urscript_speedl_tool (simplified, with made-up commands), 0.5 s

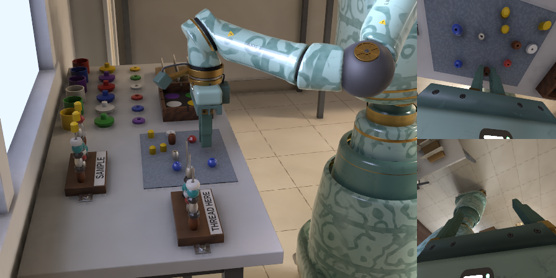R 128 244 1639, 0 100 0, -2 0 100, 110. L -9 489 996, -1 100 0, -14 0 99, 14. Camera 520, 0 44 90, 100 1 0

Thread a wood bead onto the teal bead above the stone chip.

right: speedl(in_tool([0.000, 0.000, 0.000, 0.00, 0.00, 0.00]), a=5)
right: rq_move(0)
left: speedl(in_tool([0.031, -0.103, -0.160, 0.00, 0.00, 0.00]), a=5)
left: rq_move(254)
